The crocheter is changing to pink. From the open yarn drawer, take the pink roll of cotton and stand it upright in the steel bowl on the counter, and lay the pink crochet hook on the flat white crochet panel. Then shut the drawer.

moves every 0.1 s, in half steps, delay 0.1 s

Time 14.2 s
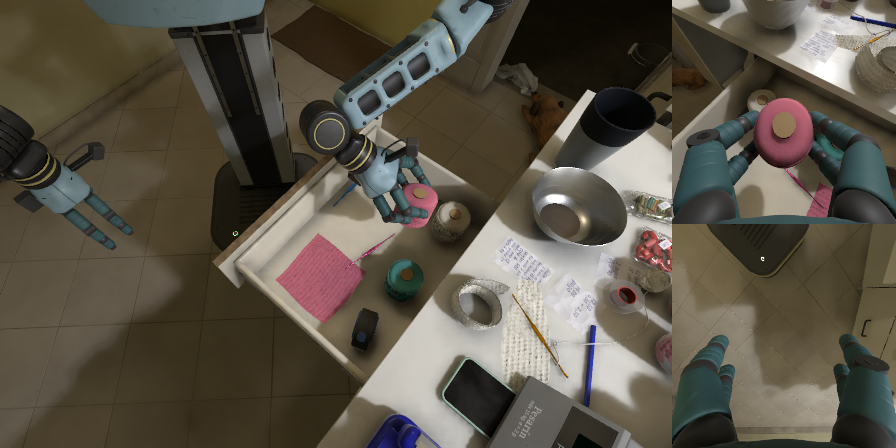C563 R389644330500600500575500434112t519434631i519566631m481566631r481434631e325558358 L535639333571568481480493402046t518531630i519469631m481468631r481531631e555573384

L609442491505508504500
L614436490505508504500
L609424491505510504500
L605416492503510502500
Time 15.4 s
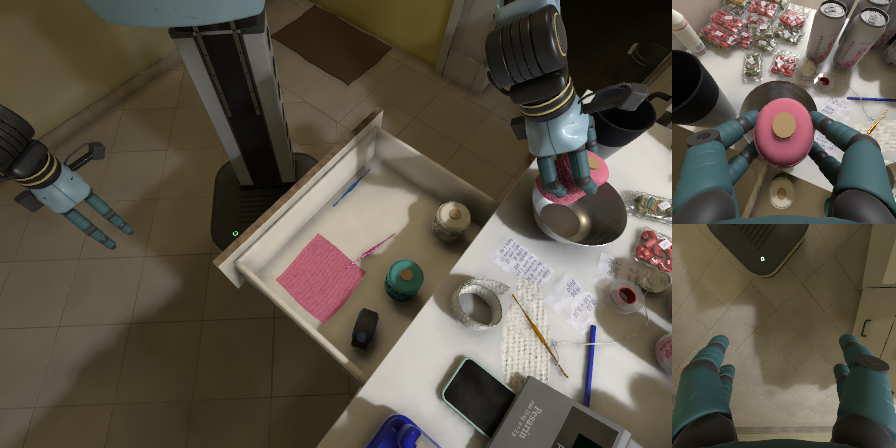C563 R389644330500600500575500434112t519434631i519566631m481566631r481434631e325558358 L590610327562575476465499406046t518531630i519469631m481468631r481531631e562560416

L539502495
hold
hold
L497498500
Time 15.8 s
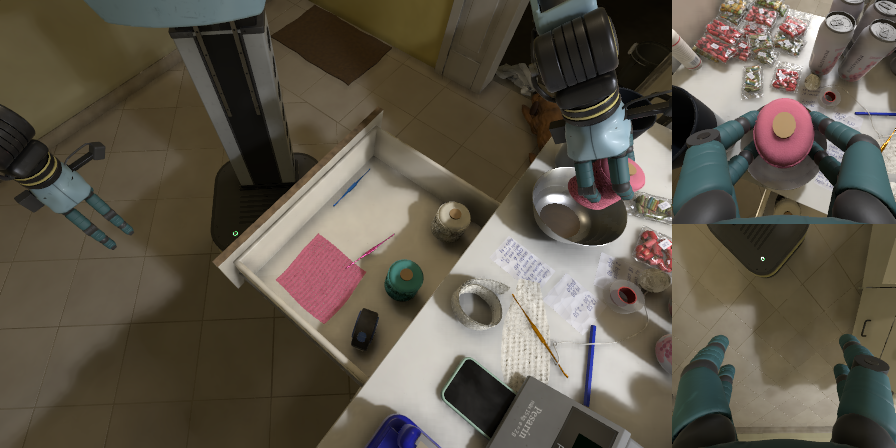C563 R389644330500600500575500434112t519434631i519566631m481566631r481434631e325558358 L600611325561576475463500407046t518531630i519469631m481468631r481531631e562560415

hold
L499498502
L498510503
L498532503
L497556500
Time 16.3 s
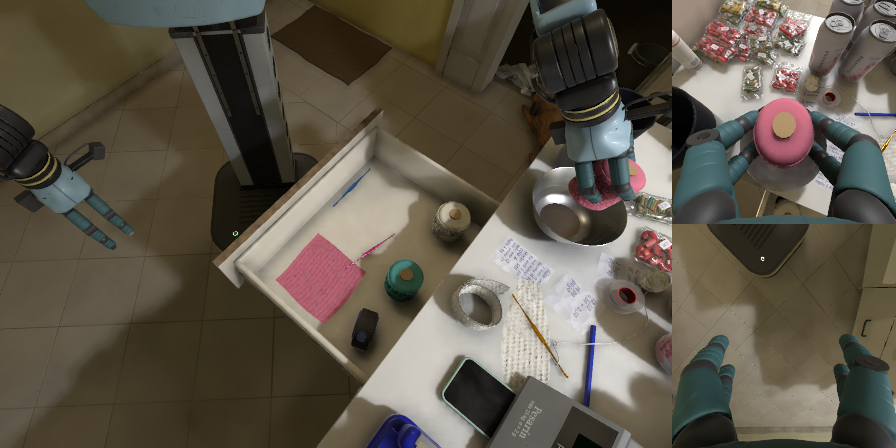C563 R389644330500600500575500434112t519434631i519566631m481566631r481434631e325558358 L600611325561575475463500407046t518531630i519469631m481468631r481531631e562560415

L497574500
L497578500
R499500502 L498568503
L498552503
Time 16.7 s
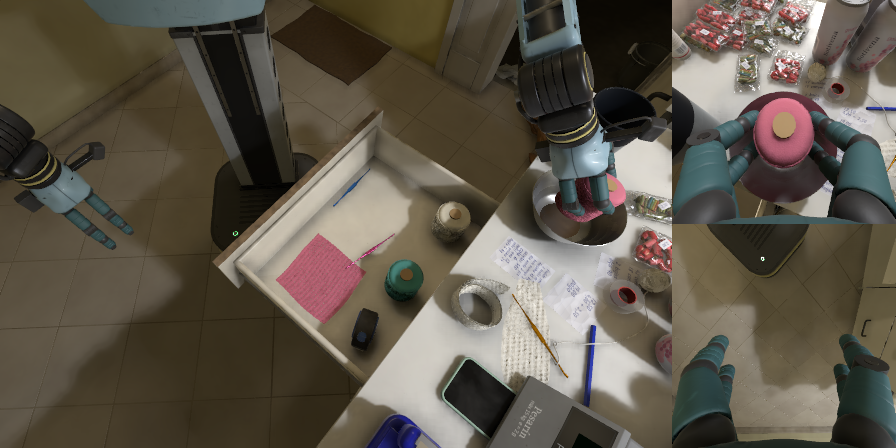C563 R389644330500600500575500434112t519434631i519566631m481566631r481434631e325558358 L600623325561575475463500407046t518531630i519469631m481468631r481531631e562561412

L498534503
L498520503
hold
L496502502
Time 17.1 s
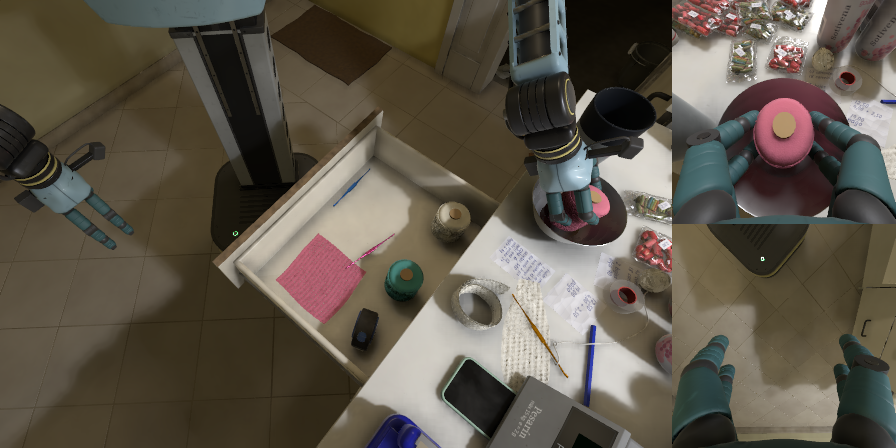C563 R389644330500600500575500434112t519434631i519566631m481566631r481434631e325558358 L600631325561575475463500407046t518531630i519469631m481468631r481531631e562563410

hold
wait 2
Lt500493499i500511498m500512498r500488498
Lt500498500i500504500m500504500r500496500
Lt500501500i500499500m500499500r500501500
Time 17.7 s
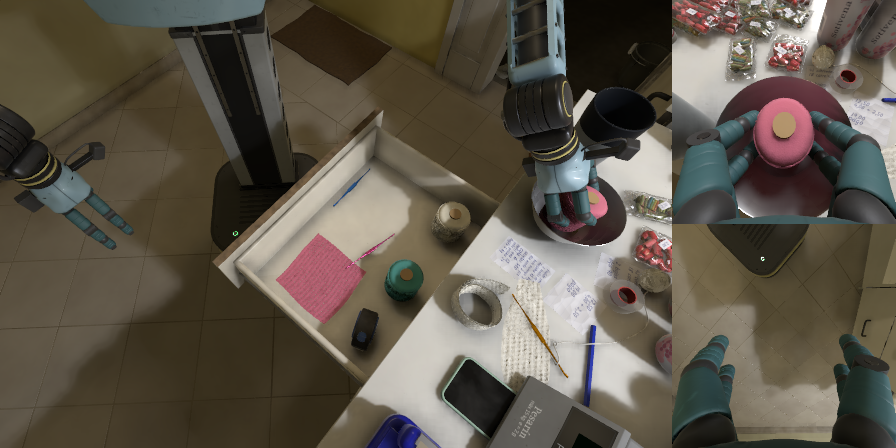C563 R389644330500600500575500434112t519434631i519566631m481566631r481434631e325558358 L600631325561575475463500407046t518531630i519469631m481468631r481531631e562563410

Lt500503500i500497500m500497500r500503500
Lt500505500i500495500m500495500r500505500
Lt500512500i500488500m500489500r500512500
Lm500489500
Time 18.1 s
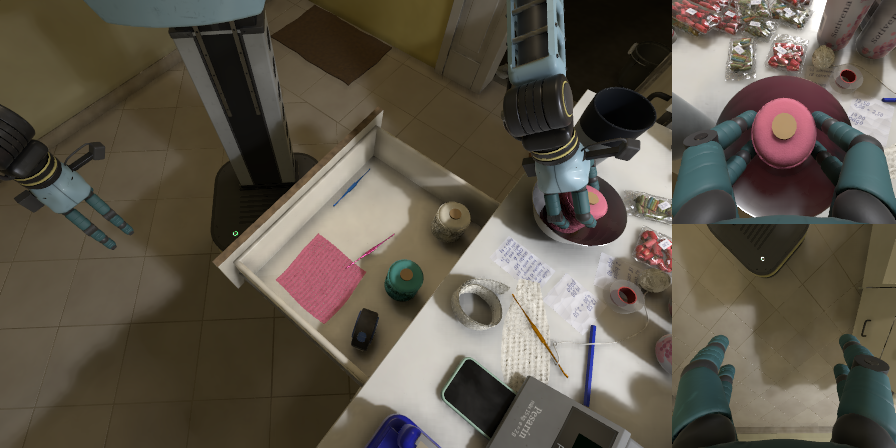C563 R389644330500600500575500434112t519434631i519566631m481566631r481434631e325558358 L600631325561575475463500407055t518536631i519465631m481464631r481535631e562563410

L499498502t500506500i500493500m500493500r500507500
Lm500498500
hold
L498494503
L495478504
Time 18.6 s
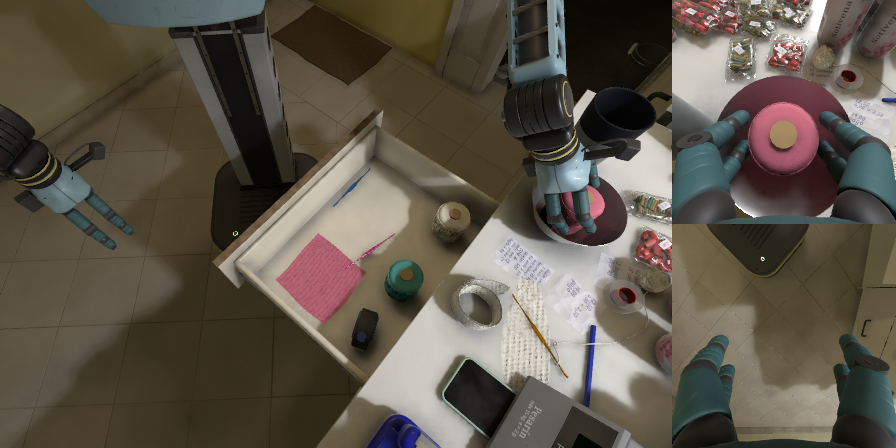C563 R389644330500600500575500434112t519434631i519566631m481566631r481434631e325558358 L600631325561575475463500407071t518544631i519456631m481456631r481544631e562563410

L488456506
L477434510
L468422515
L465424516
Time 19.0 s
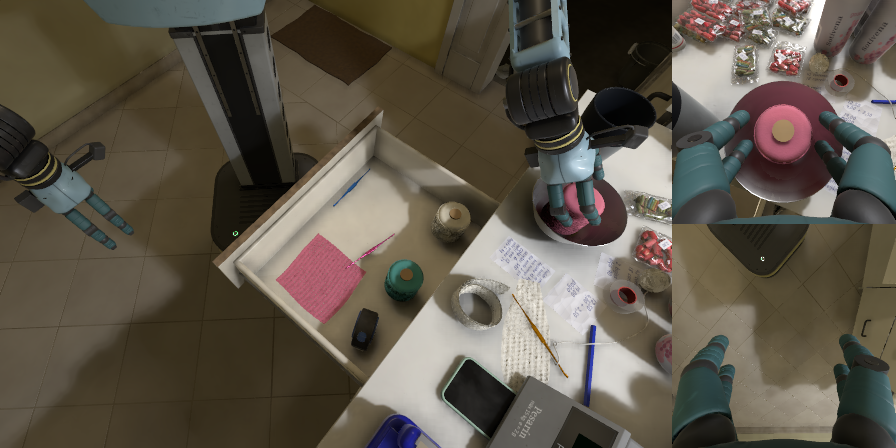C563 R389644330500600500575500434112t519434631i519566631m481566631r481434631e325558358 L598624326561575475463499407071t518544631i519456631m481456631r481544631e562561413

L469438514
L481462508
L491482505
hold
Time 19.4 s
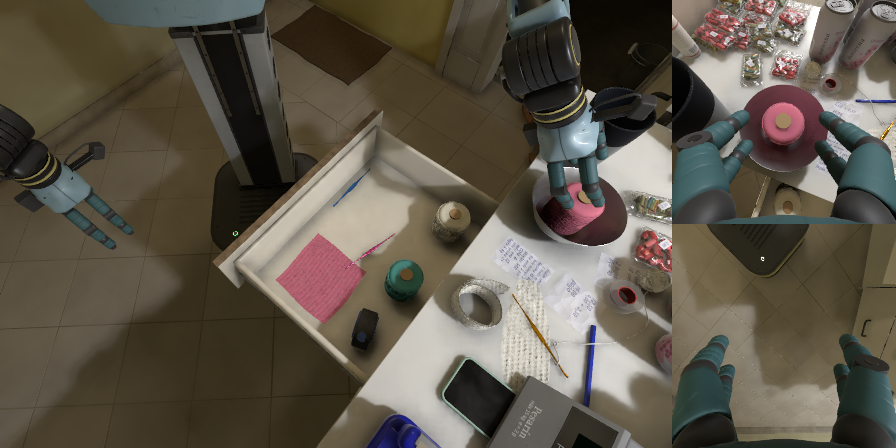C563 R389644330500600500575500434112t519434631i519566631m481566631r481434631e325558358 L593614328561575475463500407071t518544631i519456631m481456631r481544631e562560417

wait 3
Lt500503501i500496501m500497501r500503501
Lt500510501i500489501m500490501r500511501
Lt500515502i500482501m500482501r500518501
Lt500515500i500481499m500481499r500519499
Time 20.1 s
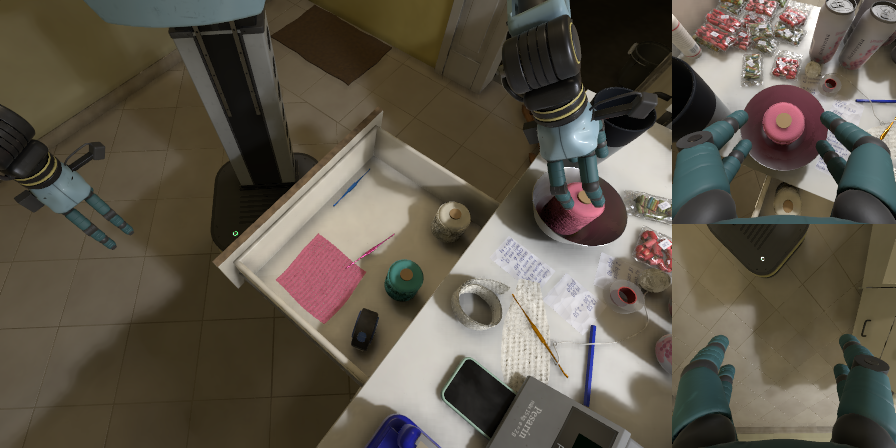C563 R389644330500600500575500434112t519434631i519566631m481566631r481434631e325558358 L593614328561575475463500407078t518547631i519453632m481453632r481547632e562560417

Lt500513499
Li500493499
hold
hold
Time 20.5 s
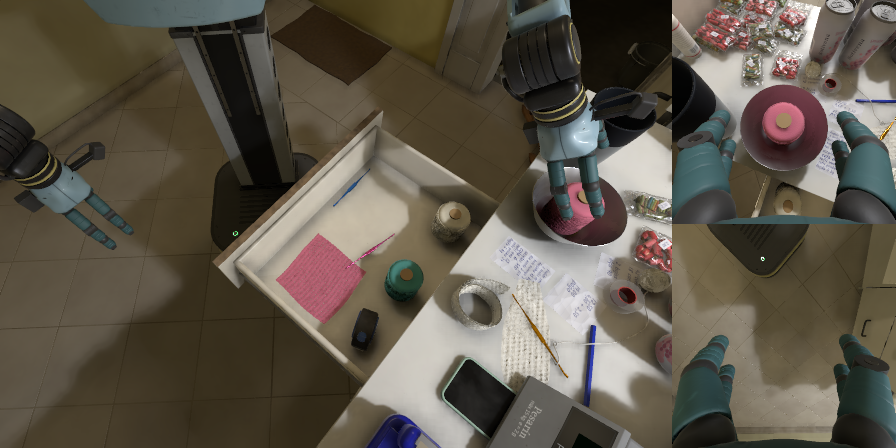C563 R389644330500600500575500434112t519434631i519566631m481566631r481434631e325558358 L593614328561575475463500407112t518565631i519435631m481435631r481565631e562560417

L478506503499494504500t500494500i500506500m500506500r500494500
L452514506497486510500t500488500i500512500m500512500r500488500
L418528507492476519500t500488500m500512500r500488500
L395538508490468525500t500489500i500511500m500511500r500489500
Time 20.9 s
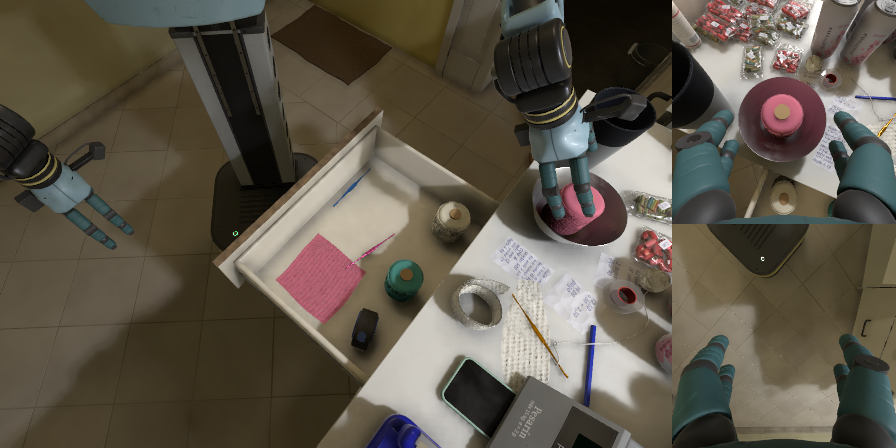C563 R389644330500600500575500434112t519434631i519566631m481566631r481434631e325558358 L589616328559577477467497406100t518557631i519441632m481442631r481558631e562560416

L384544506490462530500t500489500i500511500m500511500r500489500
L379548502490460530500t500488495i500511498m500511496r500489496
L378552497491460531500t500489489i500511493m500511491r500489491
L379556492490460533500t500483482i500512487m500514485r500486485
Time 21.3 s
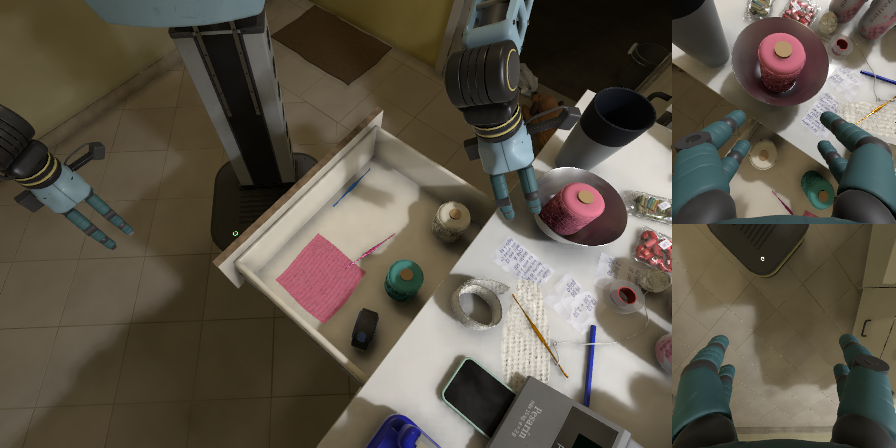C563 R389644330500600500575500434112t519434631i519566631m481566631r481434631e325558358 L569624329550585484489487401073t518543629i519454631m481455630r481545630e562561411

L383560488490460533500t500486485i500516483m500516484r500484484
L387566486488460531500t500489488i500514485m500513486r500487486
L391572484488460531500t500491494i500511489m500510490r500490490e488522440
L395578485490462530500t500492497i500509493m500508494r500492494
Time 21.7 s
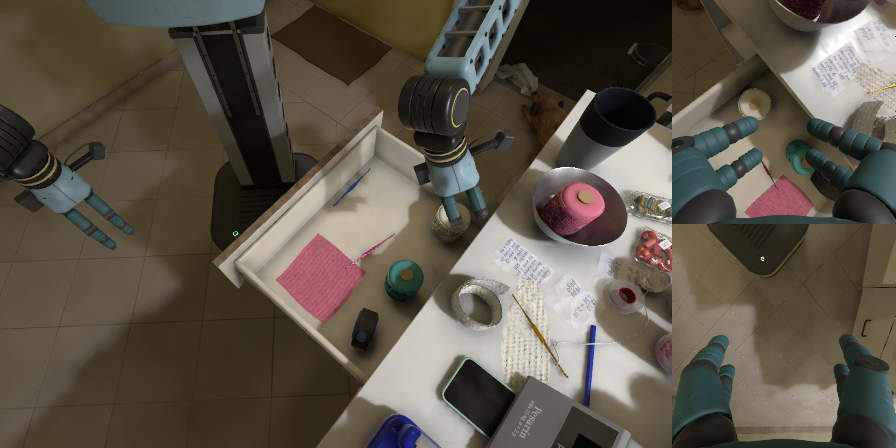C563 R389644330500600500575500434112t519434631i519566631m481566631r481434631e325558358 L549635327537592488516481403040t518527611i519471614m481472613r481529613e561565401

L400582488490464530500t500490499i500508496m500509497r500491497
L403588491491466528500t500494499i500509498m500509499r500491499
L406592493489466527500t500497499i500500499m500502499r500498499
L410594496489468527500t500496497i500503497m500505497r500495497
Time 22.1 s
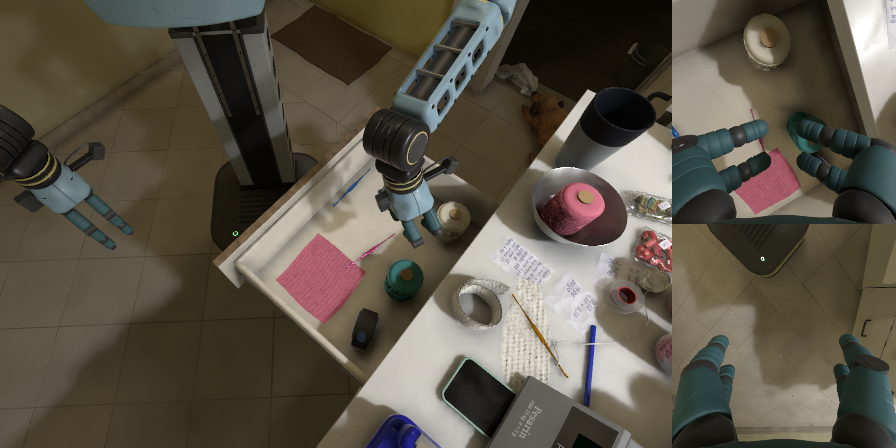C563 R389644330500600500575500434112t519434631i519566631m481566631r481434631e325558358 L532650324524597490539481410021t519517609i519480609m481481609r481519609e558570392

L417594499490470525500t500499499i500502499m500502499r500498499
L427592499491474521500t500497498i500507497m500506497r500494497
L449590501493482515500t500496498i500509496m500508496r500492496
L472584501495490509500t500501501i500502501m500500501r500500501
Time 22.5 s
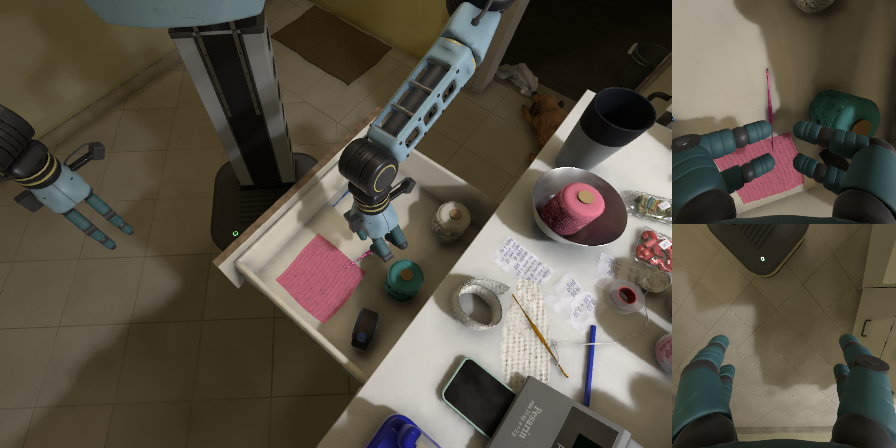C563 R389644330500600500575500434112t519434631i519566631m481566631r481434631e325558358 L518666323513598488557483420015t519515607i519483607m481485607r481515607e554578385

L489572501m500498503
L498558503
L500536503t500501501m500498502r500502502
L500518503
